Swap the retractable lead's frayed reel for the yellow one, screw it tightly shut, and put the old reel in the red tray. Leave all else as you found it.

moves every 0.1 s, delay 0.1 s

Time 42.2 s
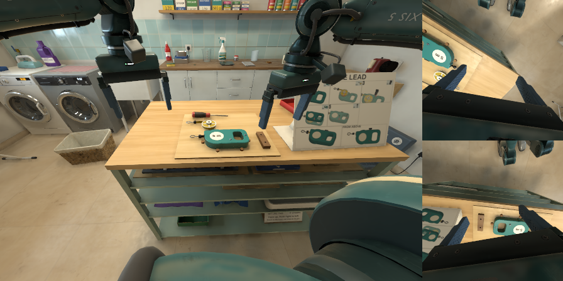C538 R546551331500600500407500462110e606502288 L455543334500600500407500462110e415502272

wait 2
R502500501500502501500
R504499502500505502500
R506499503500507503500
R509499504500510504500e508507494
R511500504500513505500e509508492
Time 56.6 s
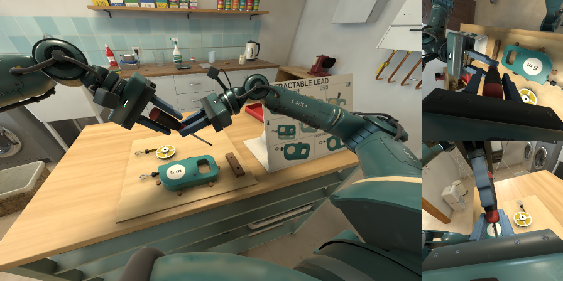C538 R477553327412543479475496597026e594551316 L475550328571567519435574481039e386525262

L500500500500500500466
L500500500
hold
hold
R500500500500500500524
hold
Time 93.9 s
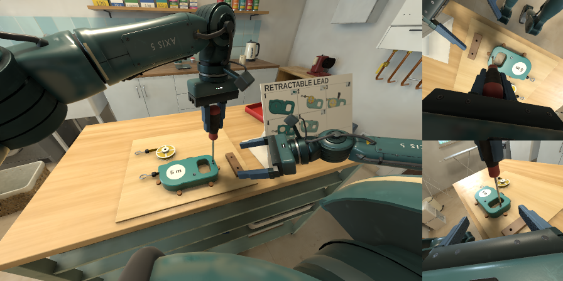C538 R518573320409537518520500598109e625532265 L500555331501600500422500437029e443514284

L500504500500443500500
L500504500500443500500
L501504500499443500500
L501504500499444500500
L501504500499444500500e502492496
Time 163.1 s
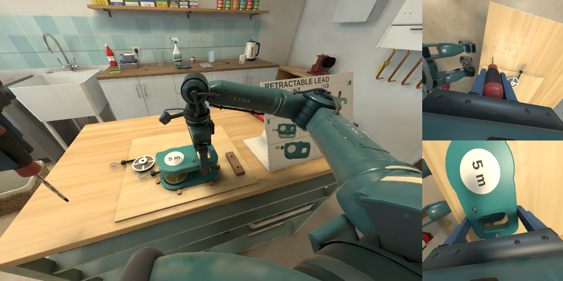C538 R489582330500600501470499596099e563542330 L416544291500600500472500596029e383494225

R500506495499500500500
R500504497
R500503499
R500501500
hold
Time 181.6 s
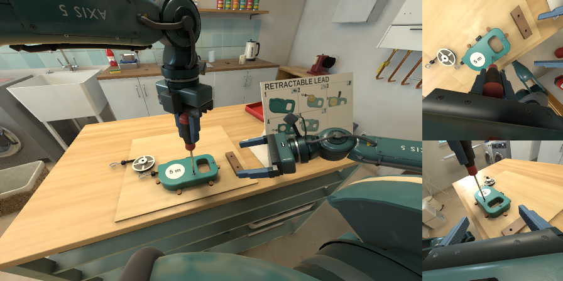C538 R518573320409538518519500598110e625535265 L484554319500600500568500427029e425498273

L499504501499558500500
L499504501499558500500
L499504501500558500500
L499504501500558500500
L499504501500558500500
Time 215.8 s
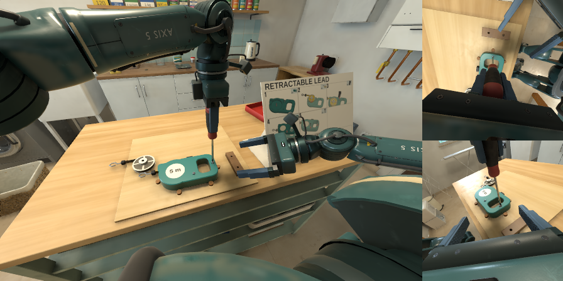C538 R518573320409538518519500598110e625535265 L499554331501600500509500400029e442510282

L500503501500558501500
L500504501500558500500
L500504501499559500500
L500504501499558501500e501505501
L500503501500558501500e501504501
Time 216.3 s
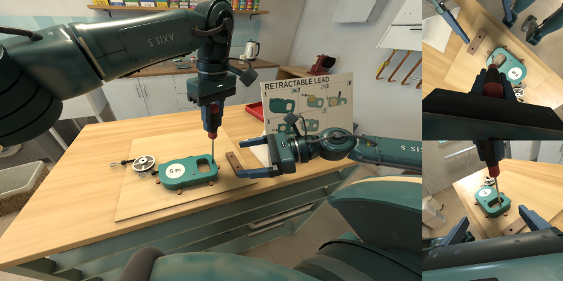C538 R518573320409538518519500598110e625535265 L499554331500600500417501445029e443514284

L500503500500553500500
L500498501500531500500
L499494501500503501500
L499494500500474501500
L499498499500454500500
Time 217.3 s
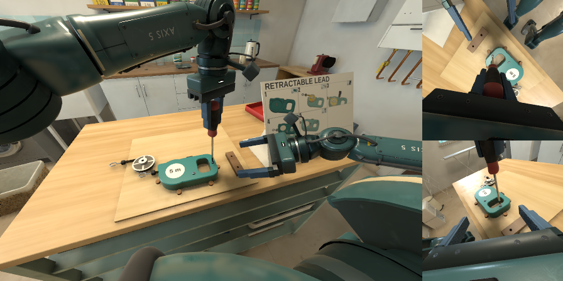C538 R518572320409538518519500598110e625535265 L499552331500600500438500422029e444512283

L500500499500444500500
L500500499500444500500
L500500499501444500500
L500499499500444501500
L501499499500444500500
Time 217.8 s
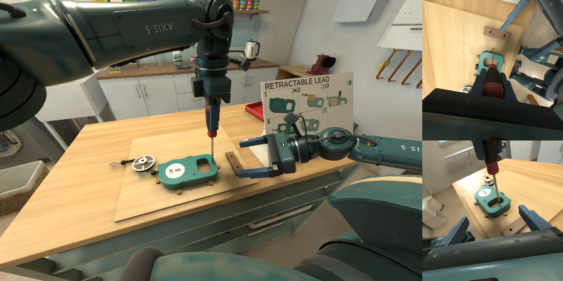C538 R518572320409538518519500598110e625535265 L499552331500600500547500412029e444507281

L501500499500444500500
L500500500500444500500
L501500500500444501500
L501500500500445501500e506490494
L501500500500444500500
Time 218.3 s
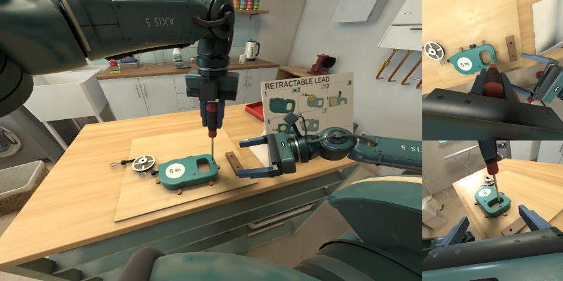C538 R518572320409538518519500598110e625535265 L499552330500600500599500487029e445504279

L501500500500444500500
L501500500500444500500
L501499501500444500500
L501499501500444501500
L501501501500448501500
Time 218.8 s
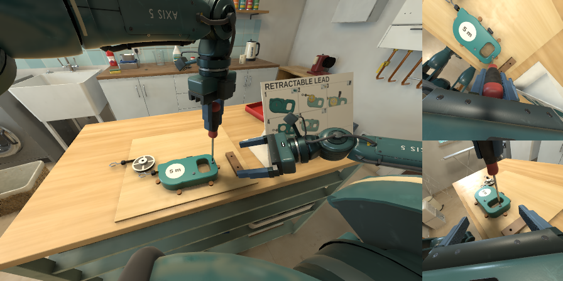C538 R518573320409538518519500598110e625535265 L500552331500600500552500585029e449499276

L500505500500467500500
L499508499
L500506500
L500504500
hold
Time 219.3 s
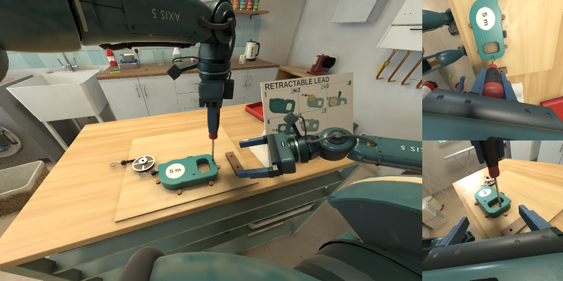C538 R518573320409538518519500598110e625535265 L500554331501600500515500599029e449498275

hold
L500504499500524500500
L500504499500548500500
L499504500499557500500e495507505
L499504500499558500500
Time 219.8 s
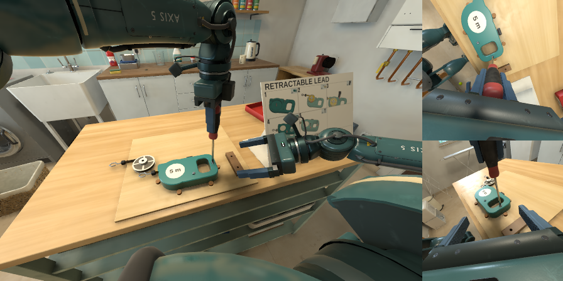C538 R518573320409538518519500598110e625535265 L500554331500600500556500583029e448500277

L499504499500558500500
L499504499500558500500
L499504500499558500500
L498504500499558500500
L498504500499558500500
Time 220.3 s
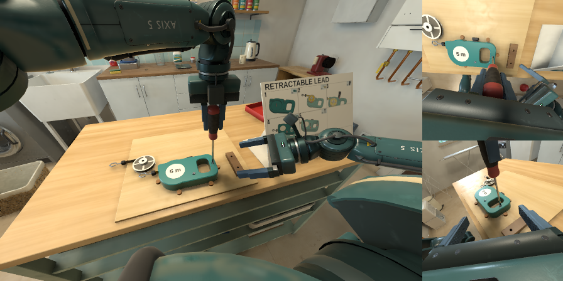C538 R518573320409538518519500598110e625535265 L499554331500600500600500502029e445504279

L498504500500558500500
L499503501499558500500
L499503501499558501500
L499503501500559501500
L499503501500558500500
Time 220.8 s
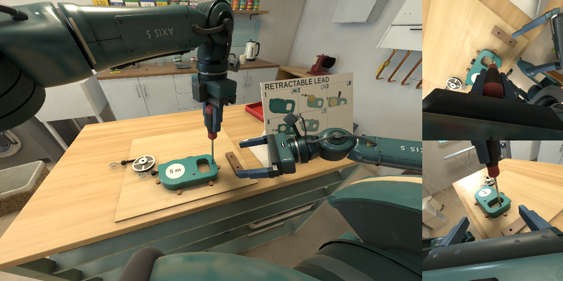C538 R518573320409538518519500598110e625535265 L499554331500600500549500413029e443508281

L499503501499558500500
L499503501499558500500
L500503501500558501500e501505502
L500503501500558501500
L500503501500558500500
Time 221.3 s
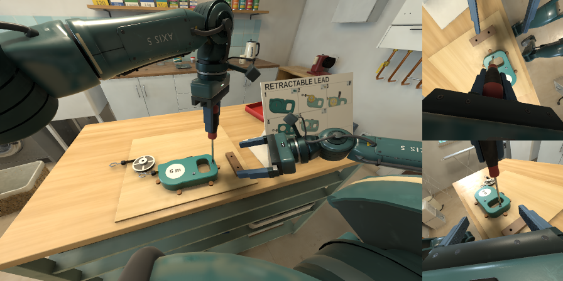C538 R518573320409538518519500598110e625535265 L499554331500600500447500415029e443512283

L500503501499558500500
L500503501500558500500
L500503500500554501500
L500498500500531501500
L499494501500502501500
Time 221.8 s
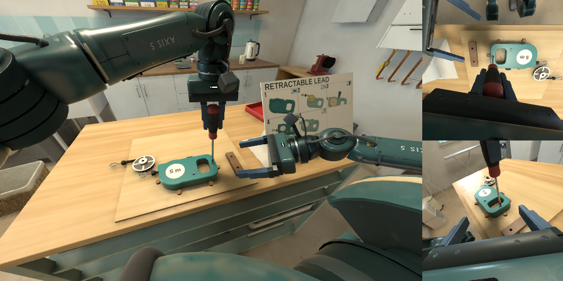C538 R518573320409538518519500598110e625535265 L499554331500600500400500503029e443515284

L499494500500474500500
L499497499500454500500
L499500500500446500500
L499500500500444500500
L499500500500444500500
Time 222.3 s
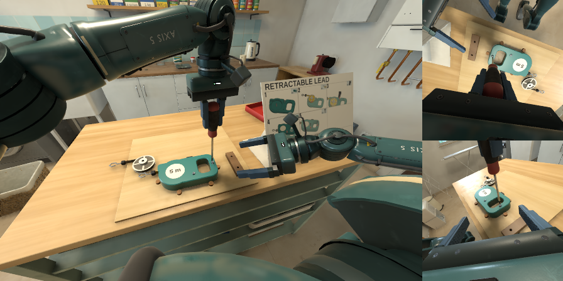C538 R518573320409538518519500598110e625535265 L499552331500600500411500454029e444513283

L499499499500444500500e500491496
L500500499500444500500
L500500499500445500500
L500500499500445500500
L500499499500444500500
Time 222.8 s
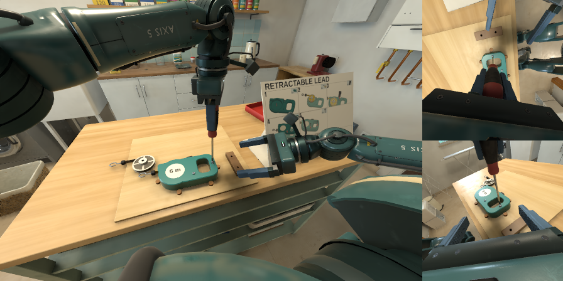C538 R518573320409538518519500598110e625535265 L499552331500600500496500400029e444509282

L500499499500444500500
L500500499500444501500
L501500499500443501500
L501500499500444500500
L501500500500444500500e504489494
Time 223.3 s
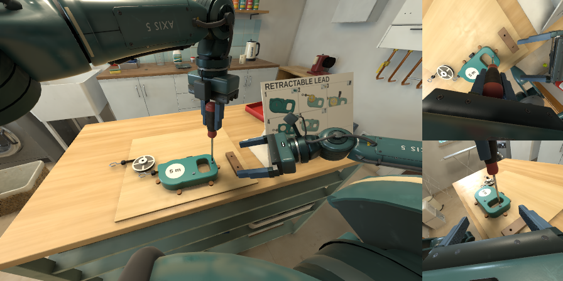C538 R518573320409538518519500598110e625535265 L499552330500600500585500447029e444506280

L501500500500444500500
L501500500500444501500
L501500500500444501500
L501499501500444501500
L501500501500444500500
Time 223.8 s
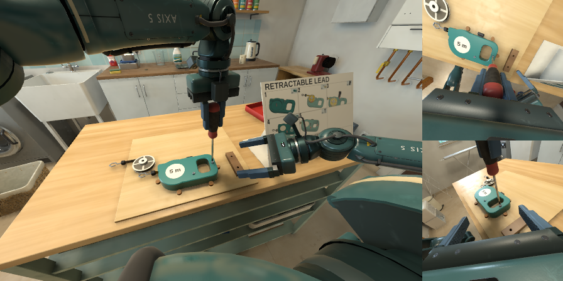C538 R518573320409538518519500598110e625535265 L499552331500600500582500557029e448501277

L501500501501444500500
L500501500500448500500
L500504500500468500500
L500508500500488500500
L500506500
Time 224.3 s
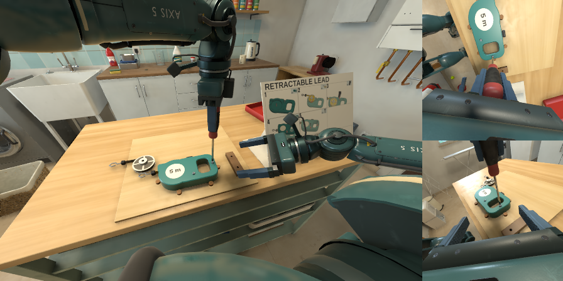C538 R518573320409538518519500598110e625535265 L500554331500600500515500599029e449498275

hold
hold
L500504500500525501500
L500504499500549501500
L499504499500557500500
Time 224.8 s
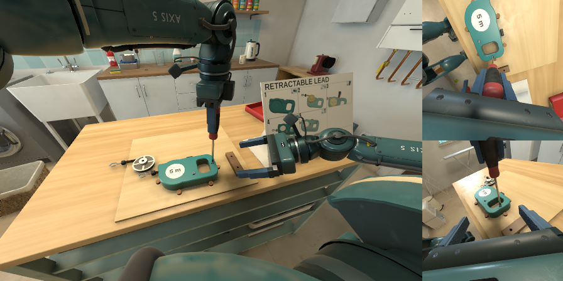C538 R518573320409538518519500598110e625535265 L500554331500600500538500593029e449499276

L499504499499558500500
L499504500499558500500
L499504500499558500500e495507504
L498504500499558500500e495507504
L498504500500558500500
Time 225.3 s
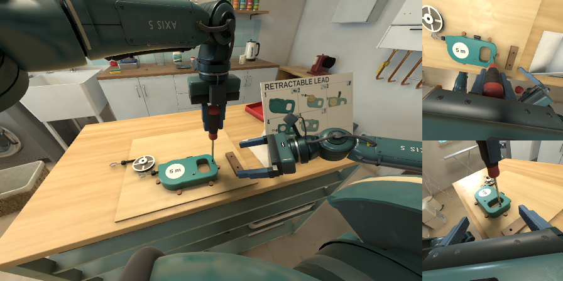C538 R518573320409538518519500598110e625535265 L499554331500600500599500512029e446503279

L498503500500558500500
L499503500499558500500
L499503501499558500500
L499503501499558500500
L499503501500558500500
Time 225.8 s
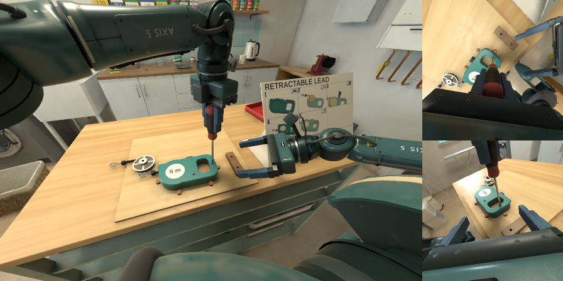C538 R518573320409538518519500598110e625535265 L499554331500600500549500413029e443508282

L499503501500558500500
L499503501500558500500
L500503501499558500500
L500503501500558501500
L500503501500559501500
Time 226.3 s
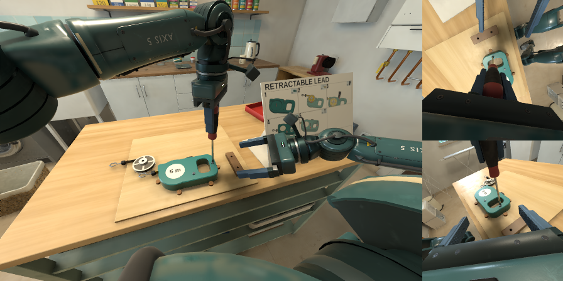C538 R518573320409538518519500598110e625535265 L499554331500600500457500410029e442512283

L500503501500559500500
L500503501499558500500
L501503501500558500500
L501503500500553500500
L500498500500530500500
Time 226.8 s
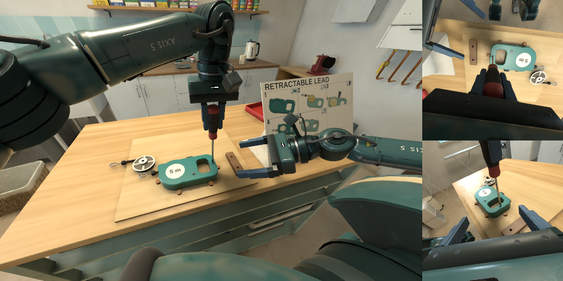C538 R518573320409538518519500598110e625535265 L499554331500600500400500503029e443516285

L500494500500503500500
L499494500500475500500e503492498
L499497500500454501500e502491496
L499499500500445500500
L499500500500444500500
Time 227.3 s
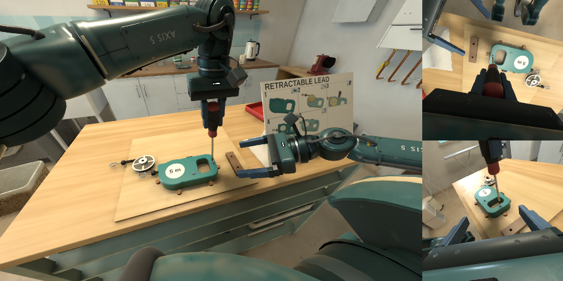C538 R518573320409538518519500598110e625535265 L499552331500600500407500464029e444513283

L499500499500445500500
L499500499500444500500
L499499499500444500500
L499499499500444500500
L500500499500444500500
